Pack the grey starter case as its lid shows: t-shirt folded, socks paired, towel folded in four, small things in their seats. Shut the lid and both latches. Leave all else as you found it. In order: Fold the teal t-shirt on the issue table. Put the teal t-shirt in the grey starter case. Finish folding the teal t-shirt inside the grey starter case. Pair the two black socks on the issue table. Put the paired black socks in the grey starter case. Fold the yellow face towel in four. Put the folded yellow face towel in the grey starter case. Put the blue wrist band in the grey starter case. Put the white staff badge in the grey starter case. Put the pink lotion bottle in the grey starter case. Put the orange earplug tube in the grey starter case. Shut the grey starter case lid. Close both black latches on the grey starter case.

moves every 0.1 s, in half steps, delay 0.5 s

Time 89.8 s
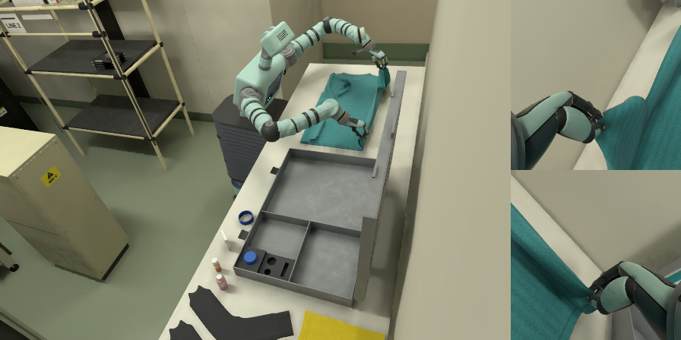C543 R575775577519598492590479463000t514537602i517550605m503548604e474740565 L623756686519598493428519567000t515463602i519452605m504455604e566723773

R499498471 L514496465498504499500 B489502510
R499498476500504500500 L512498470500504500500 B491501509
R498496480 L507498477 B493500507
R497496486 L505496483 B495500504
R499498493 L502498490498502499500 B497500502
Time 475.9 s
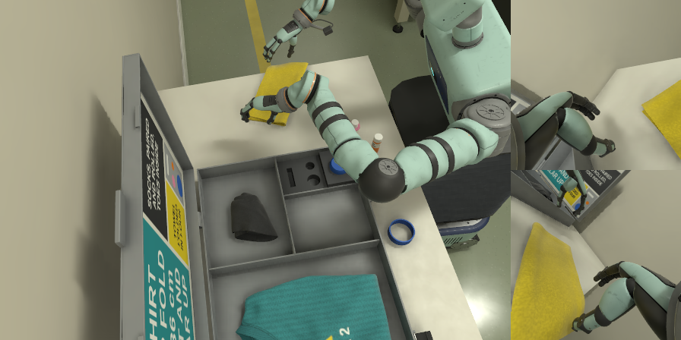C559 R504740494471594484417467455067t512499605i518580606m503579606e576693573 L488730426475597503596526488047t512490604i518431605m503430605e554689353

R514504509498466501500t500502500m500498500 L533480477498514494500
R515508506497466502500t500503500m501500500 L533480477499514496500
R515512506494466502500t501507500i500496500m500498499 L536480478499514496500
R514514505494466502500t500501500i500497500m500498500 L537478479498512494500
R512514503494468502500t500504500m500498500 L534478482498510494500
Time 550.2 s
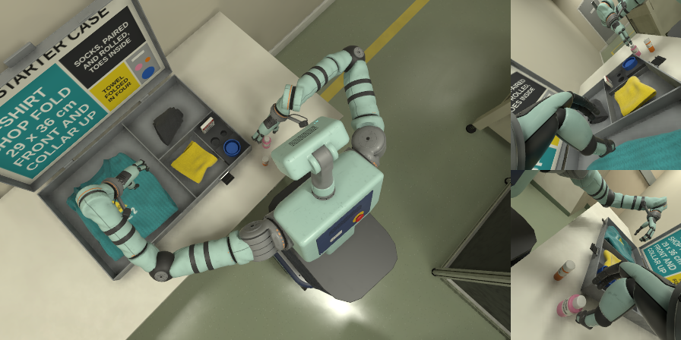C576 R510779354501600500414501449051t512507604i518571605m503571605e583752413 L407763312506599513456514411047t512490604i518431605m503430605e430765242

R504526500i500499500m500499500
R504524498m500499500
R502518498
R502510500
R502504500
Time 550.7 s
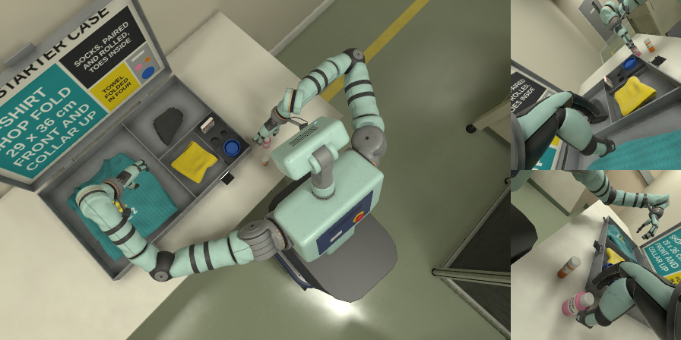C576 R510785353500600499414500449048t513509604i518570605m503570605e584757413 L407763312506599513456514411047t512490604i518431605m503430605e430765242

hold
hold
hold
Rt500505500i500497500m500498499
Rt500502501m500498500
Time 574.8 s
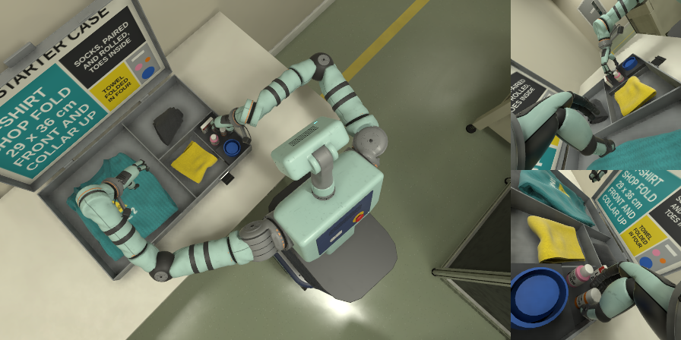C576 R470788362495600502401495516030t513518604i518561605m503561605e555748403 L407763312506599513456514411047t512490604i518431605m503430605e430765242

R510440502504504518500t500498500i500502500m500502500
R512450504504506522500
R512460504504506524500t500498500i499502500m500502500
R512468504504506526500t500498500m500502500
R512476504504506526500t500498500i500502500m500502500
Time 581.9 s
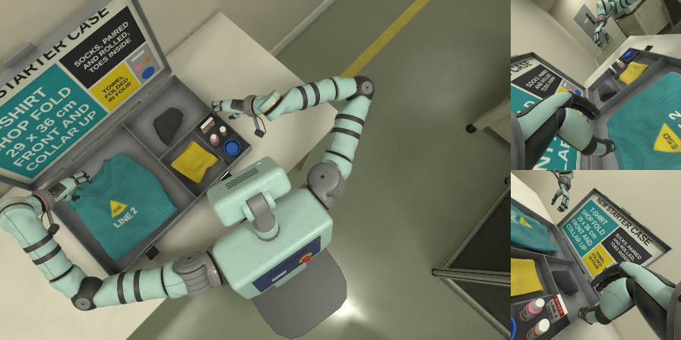C576 R474752363463592510410461522039t513513604i518565605m503565606e581735374 L366752300507599513446515417047t512490604i518431605m503430605e383749224

hold
hold
hold
R510494500 L506484502504494498500t500501500
R514494504500502500500 L508472510508486496500i500499500m500499500
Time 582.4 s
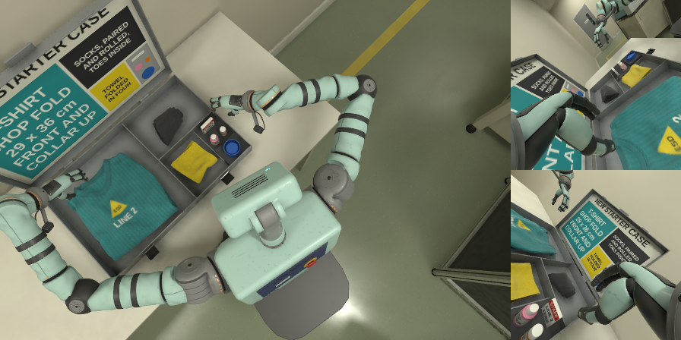C576 R473749364464593509410463523039t513513604i518565605m503565606e581730372 L366748301507599512446514417047t512490604i518431605m503430605e384738224

R516496510 L510460516512480494500
R520498512500502498500 L512452520516476492500t500502500i500498500m500498500
R522498512500504498500 L514450522516474494500
R522496512500504498500 L514448522516474494500t500502500i500498500m500498500
R522498512500504498500 L514448524518474496500
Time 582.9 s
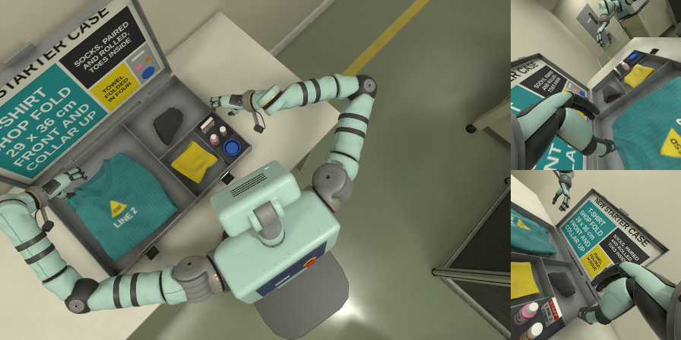C576 R473748364464593509410463523039t513513604i518565605m503565606e581730372 L365747302508599513448515416048t512491604i518431605m503430605e384738224

R522498512498504498500 L516448526518474496500t500502500i500498500
R524498514498506500500 L516446524518474496500m500499500
R524498514500506500500 L514446524520474498500t500502500i500498500m500498500
R524498512 L516448526520474498500
R524498512500504500500 L516446528518476498500t500502500i500498500m500498500
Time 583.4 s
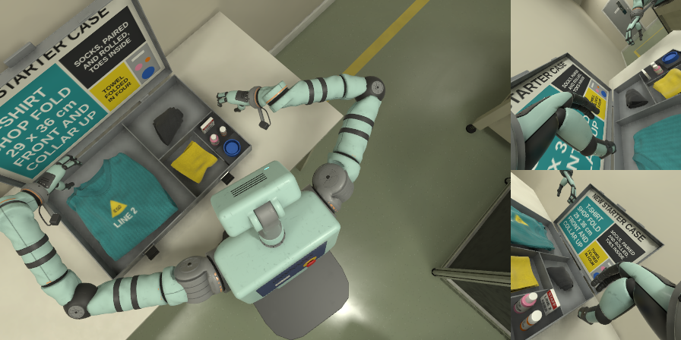C576 R479748368466593510410464526039t513513604i518565605m503565606e586728370 L368734309509595529472531409052t512493604i518428605m503428605e385737221

R526498512500506500500 L516446528518476498500
R526500514500506498500 L516446528518474500500t500502500i500498500m500498500
R526500514500506500500 L518446528518474502500
R526500512500506500500 L518446528518474502500t500502500i500498500m500498500
R526498512500508500500 L516448528518474504500
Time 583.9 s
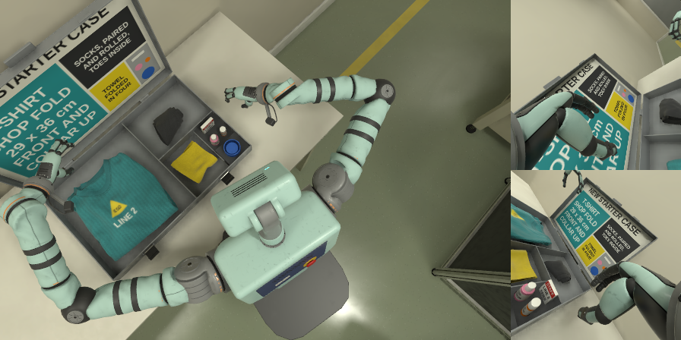C576 R485749372467594511411465530039t513513604i518565605m503565606e593727367 L372720317502589546496546412056t512495605i518426605m503426605e386733219

R524500514502508500500 L516450530518474506500t500503500i500498500m500498500
R524502514500506500500 L518450530518476506500
R526500512500508500500 L518450530518476508500t500502500i500498500m500498500
R526500512500508500500 L516448530518474508500
R526500512500508500500 L516448530518474508500t500502500i500498500m500498500
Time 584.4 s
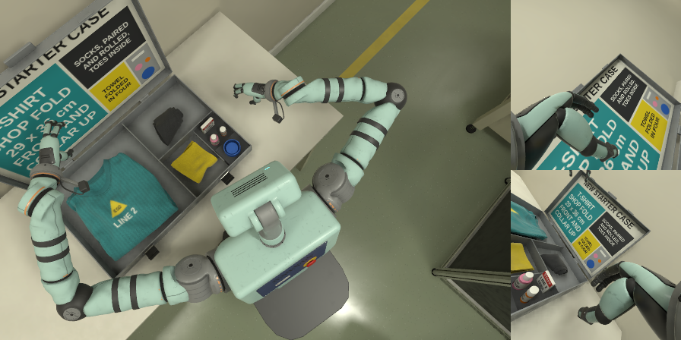C576 R492749376468594513413465535039t513513604i518565605m503565606e599724362 L375706326488580559517560422061t512497605i518423606m503424605e386727221

R526502512500508500500 L516450532518476510500
R524502512500508500500 L516454532516476510500m500498500
R518500508500506500500 L514462524512480508500
R514500504500504498500 L510472514510486506500
R508498500 L504486506
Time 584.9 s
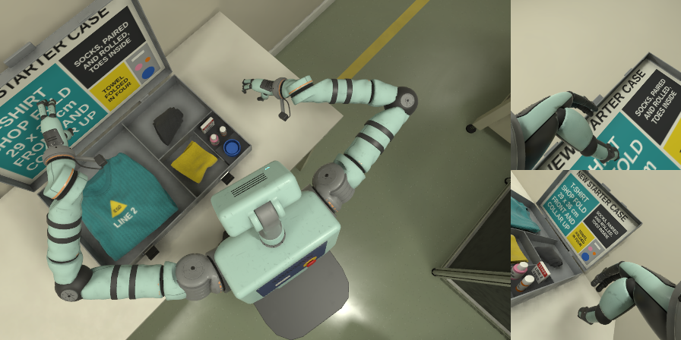C576 R498750380469594515416465541039t513513604i518565605m503565606e605720357 L379692335468568566529573439067t512500605i518421606m503421605e385724233

R502496498 L502494500
hold
hold
hold
hold
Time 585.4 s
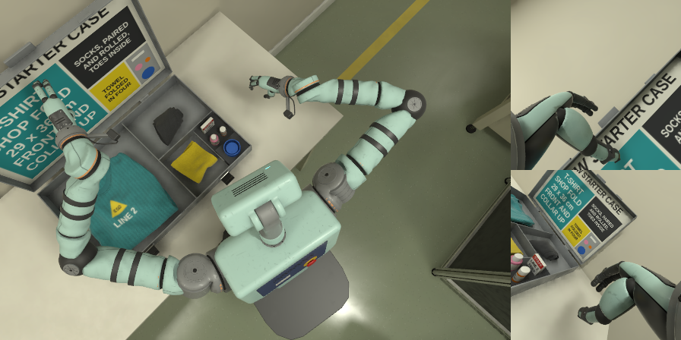C576 R503752383470594517418466546039t513513604i518565605m503565606e609717352 L382682343452558566534582453070t512502605i518420606m503419605e386722249

L502496496
hold
hold
R500496498
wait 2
L490488510496496496500m500501500
L478478524490492490500t500498500i500502500m500502500
L470472538484490484500t501495500
L462464548480486482500t500498500i500501500m500502500
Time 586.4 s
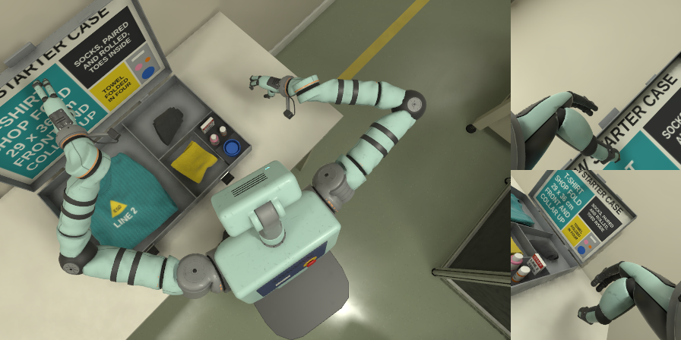C576 R503751383470594517418466546039t513513604i518565605m503565606e609717352 L382682343452557567534582454070t512502605i518420606m503419605e386722249

L458460552478484482500t500497500i500502500
L458462550478486482500t500492500i500506500m500504500
L468468538482488486500t500499500i499500500m500501500
L480478524490492492500t500502500i499500500m500501500
L490488510496496498500i500499500
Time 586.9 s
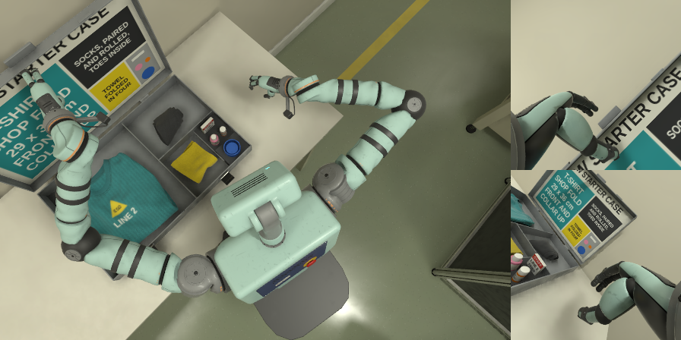C576 R503751383470594517418466546039t513513604i518565605m503565606e609717353 L376677349454568557544574449065t513499605i518421606m503421605e389717258

L496494500500498500500
hold
hold
hold
hold
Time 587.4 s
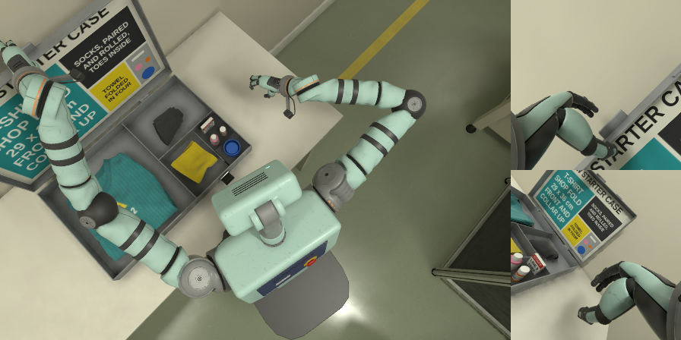C576 R503751383470594517418466546039t513513604i518565605m503565606e609717352 L368670360459582540558557442061t512497605i517423606m503423605e404702276

L500500496t500499500
L498502496t500495500i500503500m500502500
L496504500t500496500m500504500
L492506504t500496500i500504500m500505500
L490508506498500498500t500496500i500504500m500505500
L488508508i500504500m500505500
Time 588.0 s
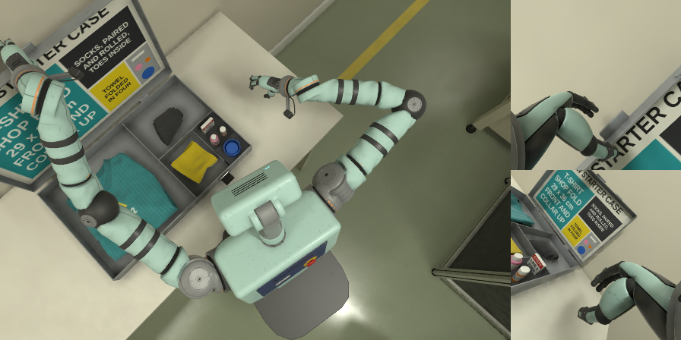C576 R503751383470594517418466546039t513513604i518565605m503565606e609717352 L367670360459582540558558443062t512498605i518424606m503423605e405701277

L486506510t500496500i500504500m500505500
L484506510t500496500i500504500m500505500
L482508512t500496500i500504500m500504500
L480510514t500496500i500505500m500505500
L478508516t500496500i500505500m500504500
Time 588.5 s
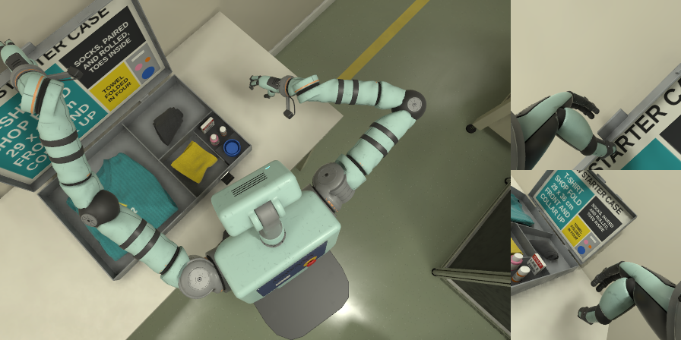C576 R503751383470594517418466546039t513513604i518565605m503565606e609717352 L365672361459582540559557443052t513493605i518428606m503428605e406701278

L478506518t500496500i500505500m500504500
L480506516t500499500i500501500m500501500
L486504510t500496499i500504499m500502499
Lt500498500i500501500m500501500
Lt500497500i500503500m500501500
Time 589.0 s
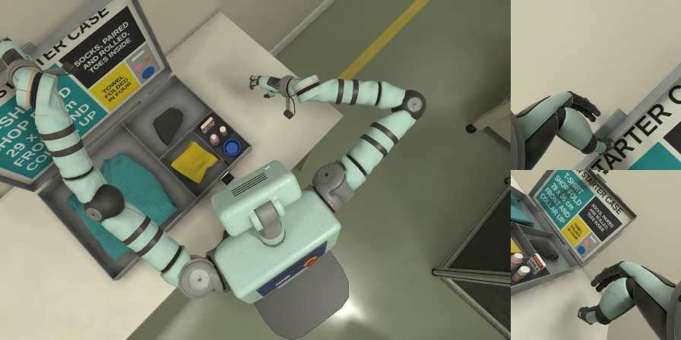C576 R503751383470594517418466546039t513513604i518565605m503565606e609717352 L360675366460583539559556442040t513487605i518435606m503436605e409700281

Lt500494499i500504499m500502500
Lt500499500i500499500m500500501
Lt500501500i500498500m500499500
Lm500499500
L502500494t500501500i500501500m500501500
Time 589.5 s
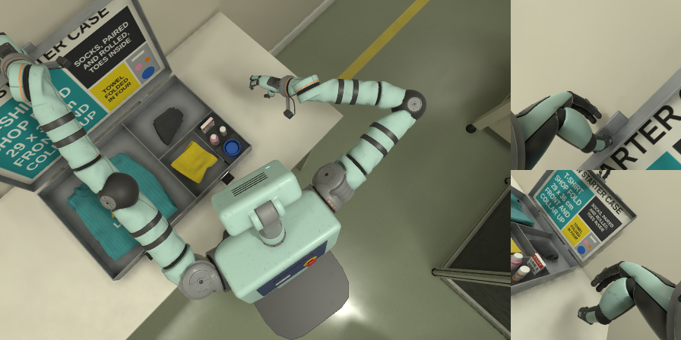C576 R503751383470594517418466546039t513513604i518565605m503565606e609717352 L356677371460583539559556442030t513482604i518440605m503440605e419694286

L502502494i500501500
L502504494t500499500i500501500
L500508494t500495500i500502500m500501500
L502508494t500499500m500503500
L502506494t500496500i500504500m500505500
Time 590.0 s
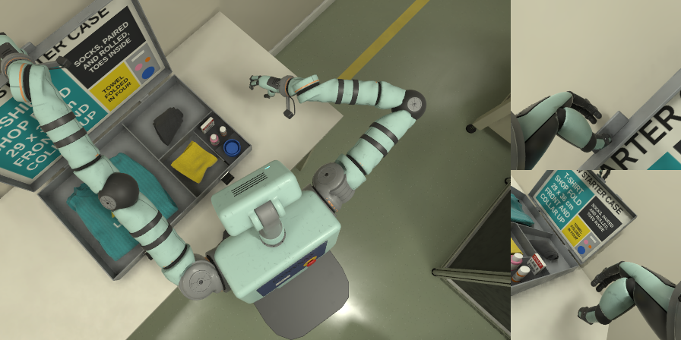C576 R503751383470594517418466546039t513513604i518565605m503565606e609717352 L356677371459582539559557442029t513481604i518440605m503440605e419694286

L502504494t500497500i500504500m500505500
L502504494i500504500m500505499
L500504496t500498500i500504500
Li500501500m500501500
Lt500496499i500504499m500502499
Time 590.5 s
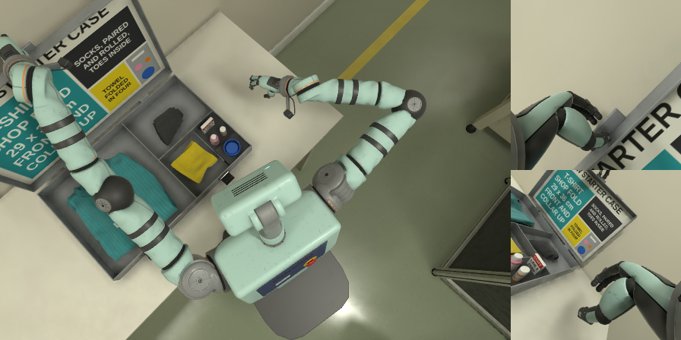C576 R503751383470594517418466546039t513513604i518565605m503565606e609717352 L356679371459582539559557442023t513478604i518443605m503442606e415697285

Lt501492498i500506498m500504499
hold
hold
Lt500493498i500504499m500503499
hold
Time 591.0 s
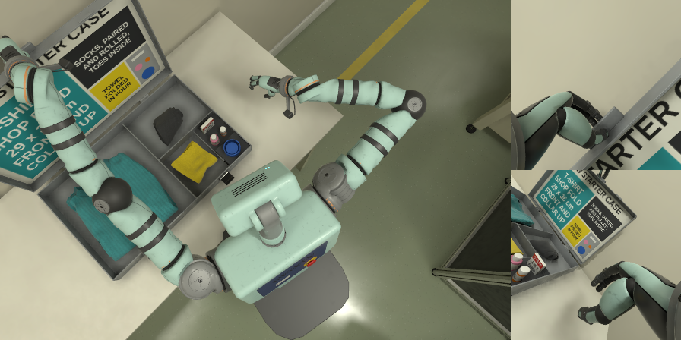C576 R503751383470594517418466546039t513513604i518565605m503565606e609717352 L356679371459582539559557442012t513473604i518448605m503448605e414699285

Li500505499
L502498494m500503499
Lt501493498
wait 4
L502500492
hold
Li499506498m500504499
hold
hold
L508498488
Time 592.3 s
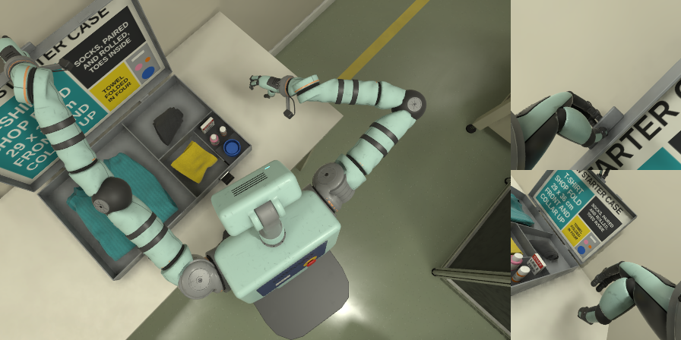C576 R503751383470594517418466546039t513513604i518565605m503565606e609717352 L356680371460583539559556442007t513470603i518450605m503450605e413699285

L516496480
L522496472500502498500
L528496468498504498500
L530496466496502496500t500493498m501505498e476512474
L530498466496502494500
L530498466496504494500
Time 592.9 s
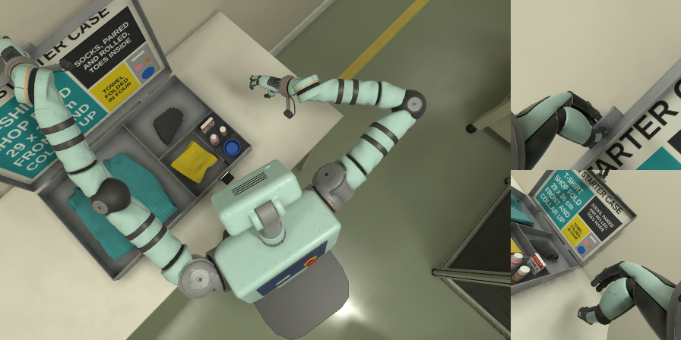C576 R503751383470594517418466546039t513513604i518565605m503565606e609717352 L356680370459582539559557442007t513470603i517450605m503450605e411700284

R500500496 L530500468494504496500
L528500470494502496500
L528502470496502494500
L528502468496502494500
L528502468496504498500
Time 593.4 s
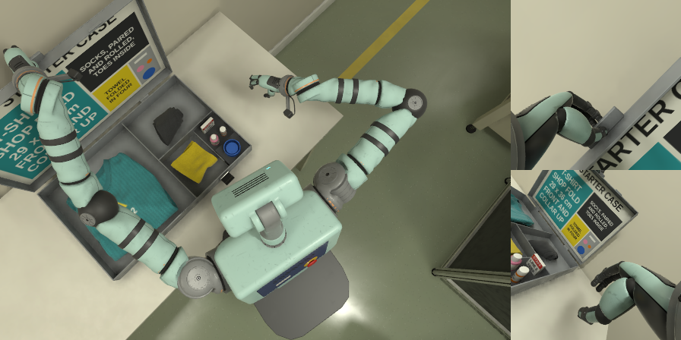C576 R503751383470594517418466546039t513513604i518565605m503565606e609715352 L364679363462584539559554440006t513469603i517451605m504451605e403704277

L528504468
L528504470500502498500e484506478
L522504476500502498500
L514502482
L506500490
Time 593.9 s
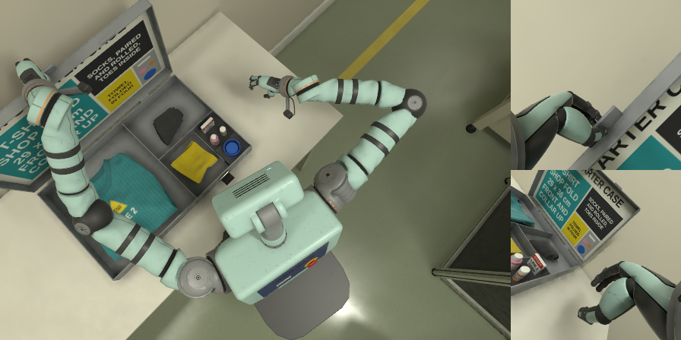C576 R503751383470594517418466546039t513513604i518565605m503565606e609716353 L372680355466587536560550437005t513468603i517451605m504451605e399707273

hold
L500498496
hold
L500498494
L508500488500502500500
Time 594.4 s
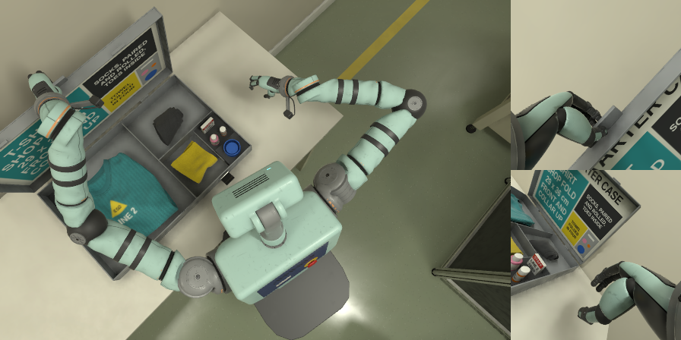C576 R503751383470594517418466546039t513513604i518565605m503565606e609716353 L378681348467587536558549435004t513469603i517451605m504452604e395709267

L516504480
L524508472500502500500
L530510468500502500500
L532512466502504500500
L532512464502504500500
L532514464502504502500
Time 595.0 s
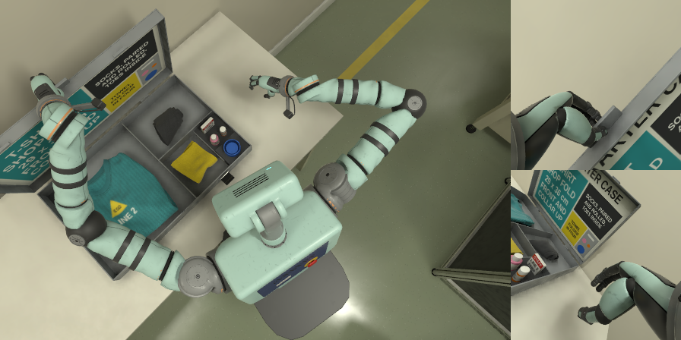C576 R503751383470594517418466546039t513513604i518565605m503565606e609716353 L380682347467587536558549435004t513469603i517451605m504452604e395709267

L532516466504502502500
L532516466504502502500
L532518466504504502500
L532518466504504504500
L530518466504504504500
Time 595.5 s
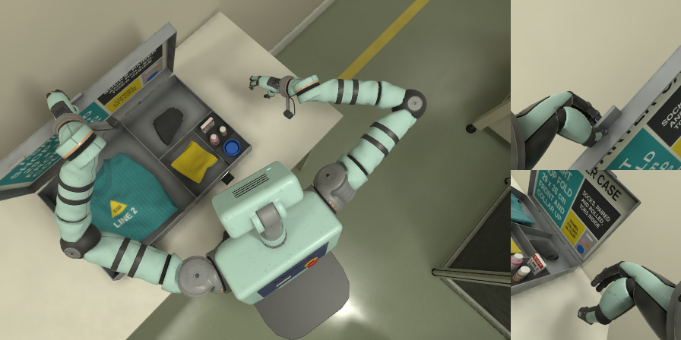C576 R503751383470594517418466546039t513513604i518565605m503565606e609716353 L388685338467586539555551434004t514469603i517452604m504452604e391711259

L530520466504504502500t498493498
L530522466504502502500
L530522468506502504500
L528524468506504504500
L528524468506504504500
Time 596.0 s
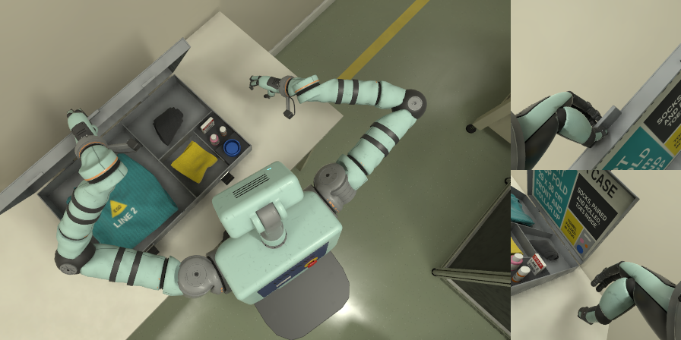C576 R503751383470594517418466546039t513513604i518565605m503565606e608716353 L397690330465582544551557435004t514469603i517452604m504453604e388713250

L526524470506502504500
L520520476504502504500t499492497m500502500
L514512482502502502500e496510488
L506506490
hold
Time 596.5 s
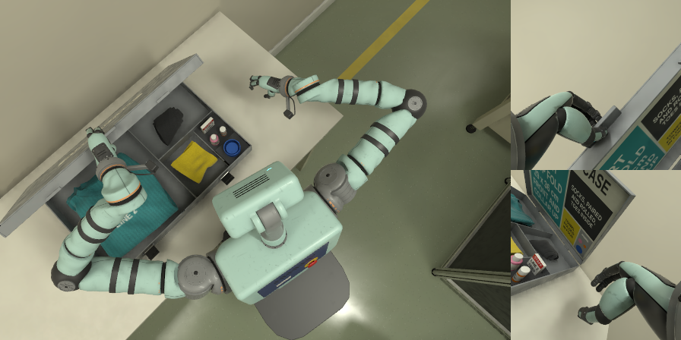C576 R503751383470594517418466546039t513513604i518565605m503565606e608716353 L405696322463579549547562437004t513469604i517452604m504453604e387715240

hold
L500504494502500500500t499489496i500506498m500503499
L502510492t500485494i500509497m500504498
L502506494502500502500t500484494
L498502498i499509497m500504498
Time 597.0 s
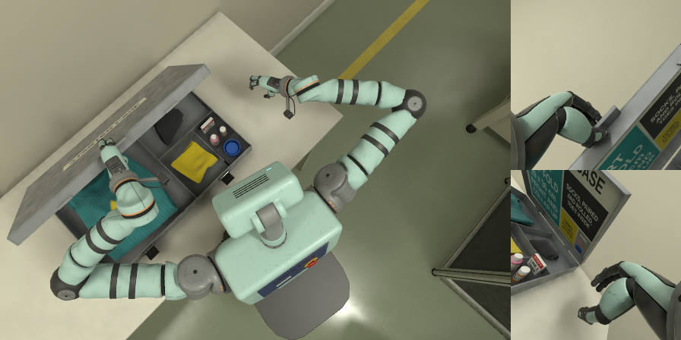C576 R503751383470594517418466546039t513513604i518565605m503565606e608717353 L410701317462576553544565439004t513469604i517452604m504453604e386716235

hold
Lt499484493
hold
L494500502
L494500504 B499501501
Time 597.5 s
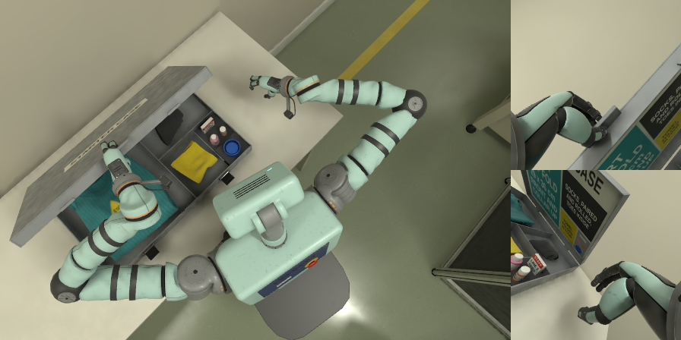C576 R503751383470594517418466546039t513513604i518565605m503565606e608717353 L411702316461575554544567439003t514469604i518453604m504454604e386716234

L494500506 B498501501
L494500508 B497501501
L494500512 B496501502
L494500514 B495501502
L494500516500502500500 B494502502
L494500518 B493502503
L494500520500502498500 B493502504
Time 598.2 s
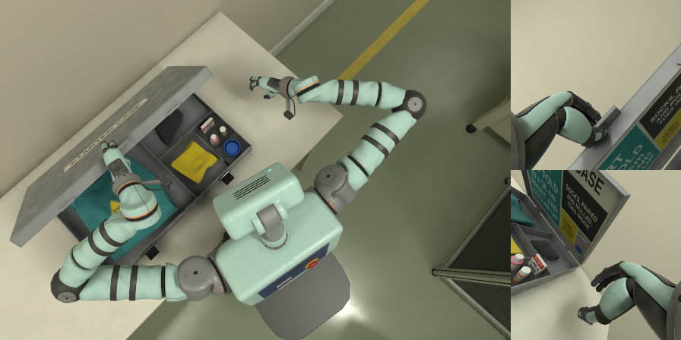C576 R503751382470594517418466546039t513513604i518565605m503565606e608717353 L411702316461575554544567439003t513469603i517453604m504454604e386716234

L494500522 B492503504
L494500524500502500500 B491503504
L494500526 B491503504
L494500528500502500500 B490503505
L492500530 B489503505
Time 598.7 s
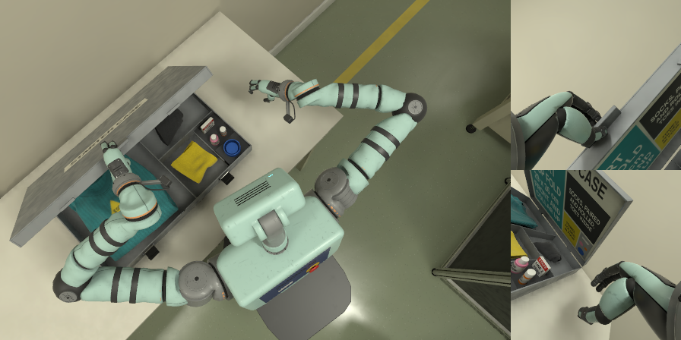C576 R503751379470594517418466545039t513513604i518565605m503565606e608717350 L411702316461575554544566439003t513469603i517453605m504454604e387717234

L494500532500502500500 B488504505
L494500534 B488504506
L494500534502502500500 B487504506
L494500536502504500500 B487504506
L494500536 B486504506
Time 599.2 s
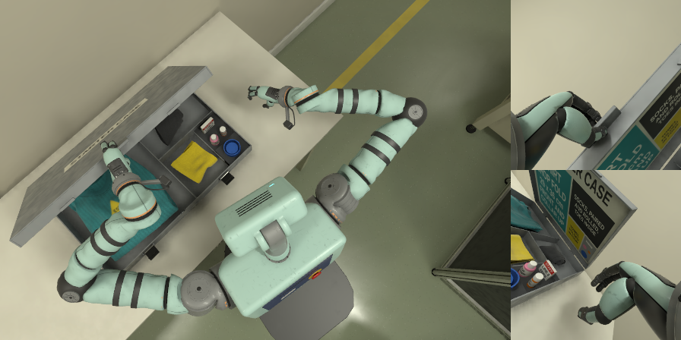C576 R502751373470594516417466544039t513513604i518565605m503565606e608717347 L411702316461575554544566439003t513469603i517453604m504454604e389719233

L492500538500502500500 B486505507
L494500540500502500500 B486505507
L492500540500504500500 B485505507
L492500540 B484505507
L492500542502502500500 B484505507
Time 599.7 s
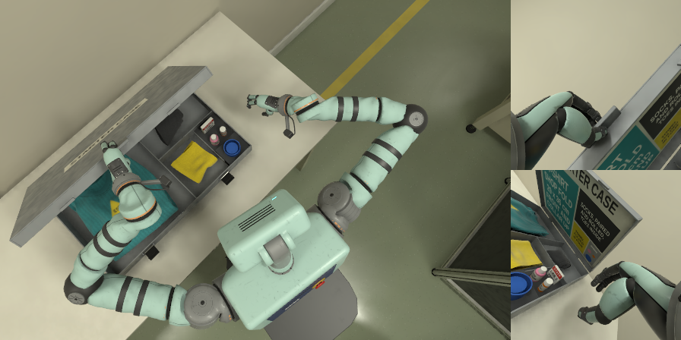C576 R501751366469594515416466542039t513513604i518565605m503565606e608717342 L411702316462575554544566439003t513469603i517453604m504454604e392721232

L492500542502502502500 B484505507
L492500542500504500500 B484505507
L494500542500504500500t498483493m500503499 B484505508
L494500542 B484505508
L492500542502502500500 B484505507
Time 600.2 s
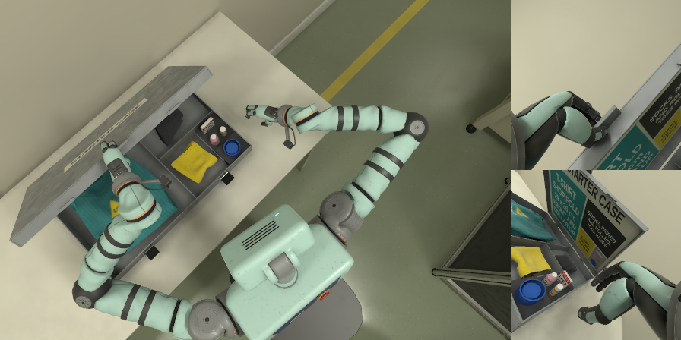C576 R501751357469594514415466540039t513513604i518565605m503565606e608717336 L411702316462575553544566439003t513469603i517453605m504454604e396723229

L492500542502504500500 B484505507
L492500542 B484505508
L492500542500502500500 B484505508
L492500540500502500500 B484505507
L492500540502504502500 B484505507
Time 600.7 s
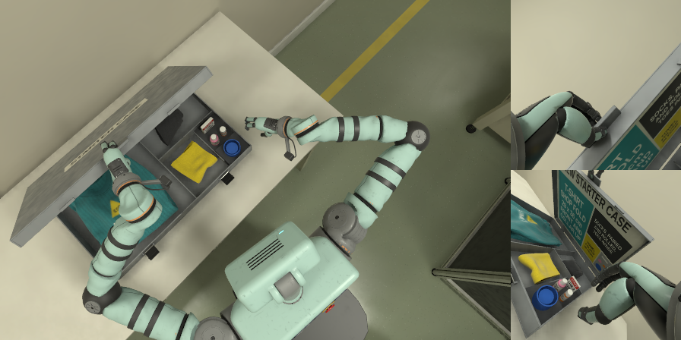C576 R500751347468594514414466537039t513513604i518565605m503565606e608717329 L411702316461575553544566439003t513469603i517453605m503454604e402724226

L492500540 B485505507
L492498538500502500500 B485504507
L492498538500502500500 B485504507
L492498536 B486505507
L492500534502502500500 B486505506
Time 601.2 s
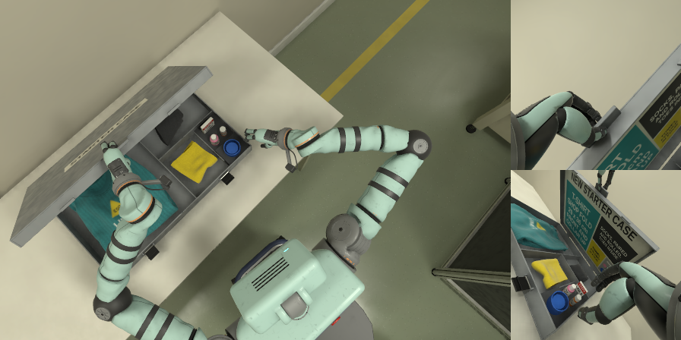C576 R500751337468594513413466535039t513513604i518565605m503565606e608717323 L411702316462575553544566439003t513469603i517453605m503454604e409724222

L492500532500504500500 B486504506
L492498530 B487504506
L492498530502502502500 B488504506
L492498528 B489503506
L492498524500502500500 B489503505
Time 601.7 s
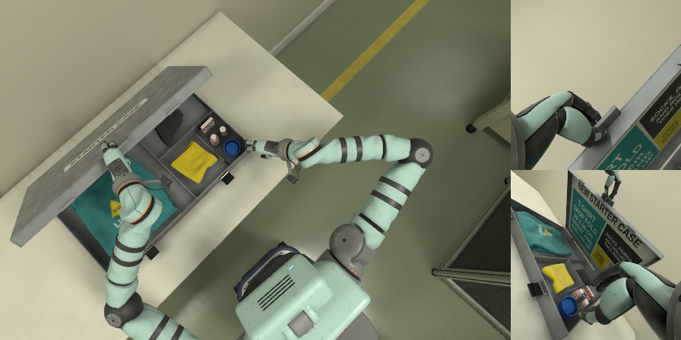C576 R500751329468594512412466532039t513513604i518565605m503565606e608717316 L411702316461575553544566439003t513469603i517453605m503454604e417724218

L492498524 B489504505
L494498522 B490503504
L492498518 B491503504
L494498518502502500500 B492503504
L494498514 B493502503
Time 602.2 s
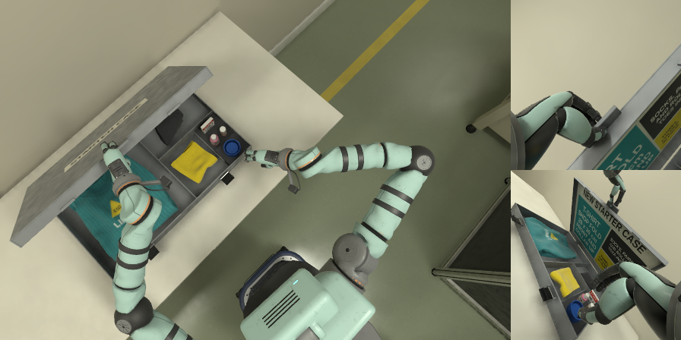C576 R500751321468594511411466530039t513513604i518565605m503565606e609717311 L411703316461575554544566439003t513469603i517453605m503454604e424722215

L492498512 B494502503
L494498510500500502500 B494502503
L492498508 B495501502
L494498504500500500500 B496501502
L494498504 B497501502
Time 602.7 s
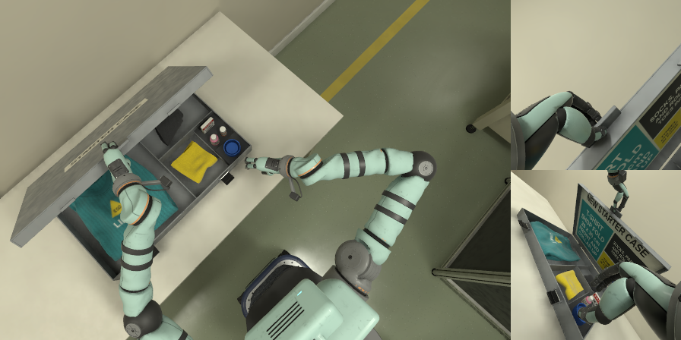C576 R501751316467594511411466529039t513513604i518565605m503565606e609717307 L411703316462575554544566439003t513468603i517453605m503453604e431720212

B498501501
L494498498
hold
hold
hold
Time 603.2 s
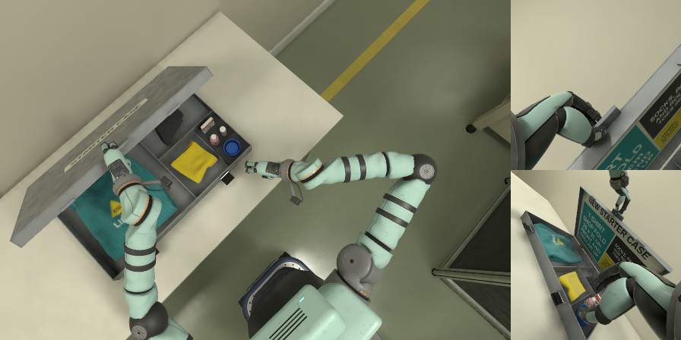C576 R501751313467594510410466528039t513513604i518565605m503565606e610717305 L412703316461575554544566439003t513468603i517453605m503453604e435719211

R498502496502502502500t500499500i500501500m500501500 L506506488502500502500t497485494
R496508494502504506500t500498500i500503500m500502500 L512516480504502504500t497486494i501508497
R494512492502506508500t500497500m500503500 L518524474506502504500
R494516492504506510500 L522530470506500504500t497487495i500507498m500503499
R494518492506508512500t500497500i500503500m500503500 L524534468506500504500i499506498
R494518492506508514500i500502500 L524536468506500504500
